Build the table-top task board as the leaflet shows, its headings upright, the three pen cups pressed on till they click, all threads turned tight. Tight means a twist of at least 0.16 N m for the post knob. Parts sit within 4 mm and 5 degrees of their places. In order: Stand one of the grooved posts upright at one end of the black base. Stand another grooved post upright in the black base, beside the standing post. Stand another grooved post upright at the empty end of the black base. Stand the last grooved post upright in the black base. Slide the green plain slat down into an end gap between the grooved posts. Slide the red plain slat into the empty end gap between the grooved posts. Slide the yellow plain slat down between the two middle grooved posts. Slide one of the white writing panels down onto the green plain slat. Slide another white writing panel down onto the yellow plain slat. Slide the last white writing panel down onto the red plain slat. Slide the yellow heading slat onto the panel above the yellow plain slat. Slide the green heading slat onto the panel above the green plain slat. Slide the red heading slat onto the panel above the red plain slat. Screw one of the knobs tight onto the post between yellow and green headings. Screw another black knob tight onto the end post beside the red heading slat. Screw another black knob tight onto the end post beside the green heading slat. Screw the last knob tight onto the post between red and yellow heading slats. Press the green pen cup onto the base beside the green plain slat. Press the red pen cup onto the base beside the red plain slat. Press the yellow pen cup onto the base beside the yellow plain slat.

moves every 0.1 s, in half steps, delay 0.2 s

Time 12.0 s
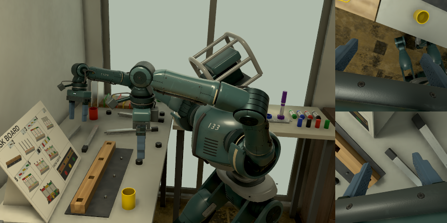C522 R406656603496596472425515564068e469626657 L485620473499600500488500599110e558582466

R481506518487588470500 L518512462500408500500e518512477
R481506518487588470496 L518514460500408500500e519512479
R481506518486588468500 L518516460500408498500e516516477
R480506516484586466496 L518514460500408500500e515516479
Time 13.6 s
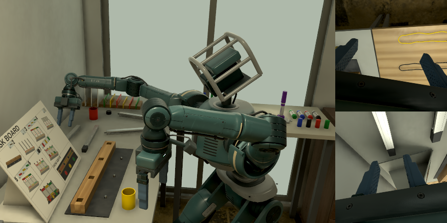C522 R387671616492585448599500485042e465631654 L495633433500600500465500406110e567594450

hold
L500498500
R500504500
R500526500
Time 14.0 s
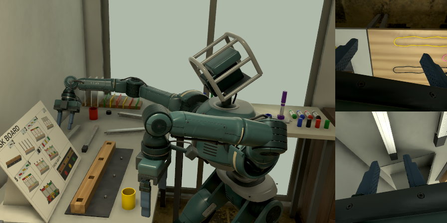C522 R386673616492585448599500485042e465632654 L495634431500600500469500405110e567595449

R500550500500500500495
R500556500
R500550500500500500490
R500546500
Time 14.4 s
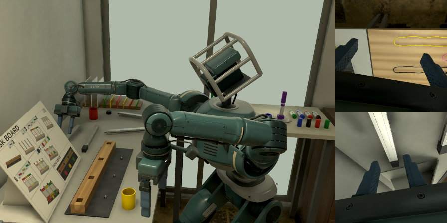C522 R386681616492585448599500486038e465634655 L495634431500600500469500405110e567595449

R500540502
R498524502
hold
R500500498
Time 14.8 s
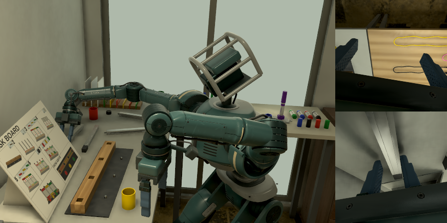C522 R386690616492585448599500486032e465638655 L495634431500600500469500405110e567595449

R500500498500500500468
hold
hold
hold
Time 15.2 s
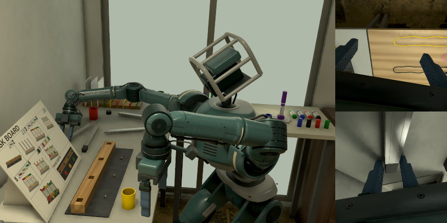C522 R386690616492585448599500486027e465638655 L495634431500600500469500405110e567595449

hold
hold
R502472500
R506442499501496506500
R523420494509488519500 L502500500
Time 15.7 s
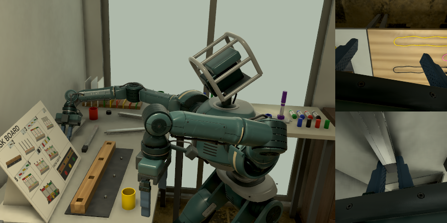C522 R386691616492585448599500486019e465638655 L495634431500600500469500405110e567595449

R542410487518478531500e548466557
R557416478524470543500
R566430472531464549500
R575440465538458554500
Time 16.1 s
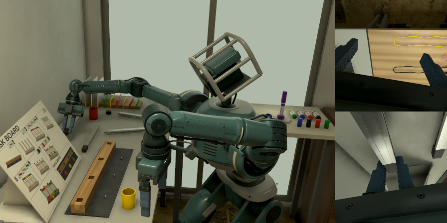C522 R391675614485587453599514495019e471633662 L495634431500600500469500405110e567595449

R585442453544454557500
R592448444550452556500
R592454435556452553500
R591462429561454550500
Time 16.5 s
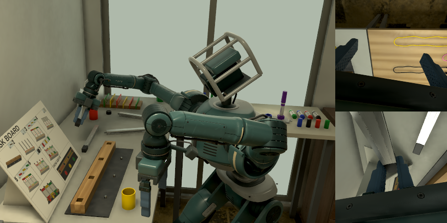C522 R407660606461587469581548533019e482634673 L495634431500600500469500405110e567595449

R588466422565456548500
R581472415568460543500e445424426
R575476406572462540500e436402389
R568480399569468537500e438396354
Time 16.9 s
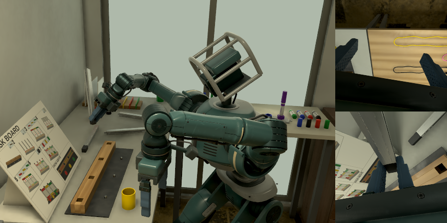C522 R427651591435575489541547578019e478628669 L495634431500600500469500405110e567595449

R561486392558476529500e452404330
R553490385540484518500e482412326
R544496379519492507500e516412337
R529500375507496503500e542420353
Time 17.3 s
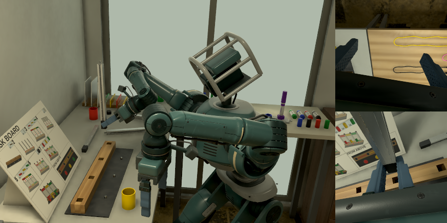C522 R442646569417556505511508599019e465607639 L495634431500600500469500405110e567595449

R514504372e538454366
R502508372e523494376
R488512372498500498500
R476514372
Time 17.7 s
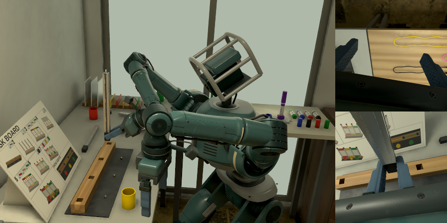C522 R448646542415552507508498600019e471591605 L495634431500600500469500405110e567595449

R462516377
R452520385
R445524394
R449528415
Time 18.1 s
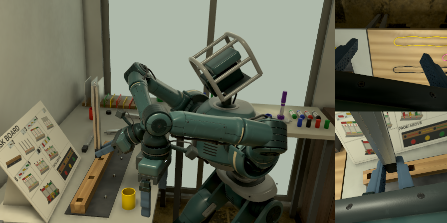C522 R443649514415553508508498600019e474598580 L495634431500600500469500405110e567595449

R465532447
R479526475
R490512492
hold
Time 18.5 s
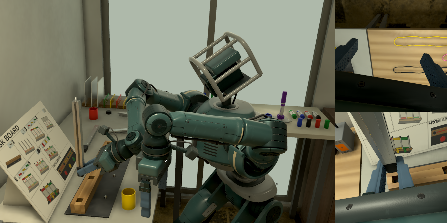C522 R433656496415553507508499600019e477609565 L495634431500600500469500405110e567595449

R498500500
hold
R498502502
R496506503
R496508501
